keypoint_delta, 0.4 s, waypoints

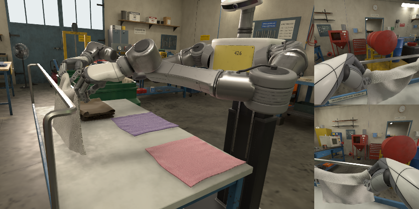R -354 153 855, 13 79 -60, -86 -21 -47, 0, tips 20 56 129, 25 66 137, 6 58 135, -11 53 131. L -221 152 652, -49 80 36, 78 21 59, 0, tips 18 -48 132, 18 -60 134, 6 -60 135, -11 -56 132. Base. Camera 1236, 1 26 96, 100 -4 0

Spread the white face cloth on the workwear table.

R486516501494500497494498497t502520488i496473488m500489494r500500500 L486517501493498497494497498t503472484i503519491m500510495r500500500 B500500500
